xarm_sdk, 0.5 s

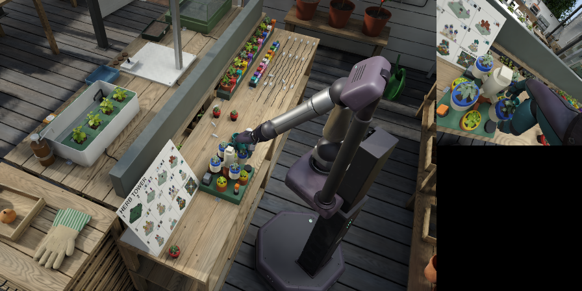R 360 220 204, -1 -2 -100, 96 26 -2, 54, tips 15 10 125, 24 80 126, 6 79 125, -10 42 56, -22 41 51. Base. Camera -344 1018 1461, 48 -44 -75, -65 -76 3
arm.set_servo_cartesian([359.8, 220.3, 204.3, -179.1, 0.8, 105.3])
arm.set_gripper_position(482)
arm.move_thumb(15.3, 9.8, 124.8)
arm.move_index(23.7, 79.6, 125.6)
arm.move_middle(5.8, 79.0, 125.4)
arm.move_ring(-10.4, 42.4, 56.2)
arm.move_little(-22.0, 41.4, 51.1)
base.move(0.0, 0.0, 0.0)

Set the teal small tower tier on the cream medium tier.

arm.set_servo_cartesian([402.5, 175.8, 233.9, -179.4, 0.3, 105.2])
arm.set_gripper_position(619)
arm.move_thumb(15.3, 4.8, 124.7)
arm.move_index(23.7, 89.1, 125.4)
arm.move_middle(5.8, 89.5, 125.1)
arm.move_ring(-10.3, 40.5, 63.8)
arm.move_little(-20.8, 38.6, 58.8)
base.move(0.0, -0.1, 0.0)
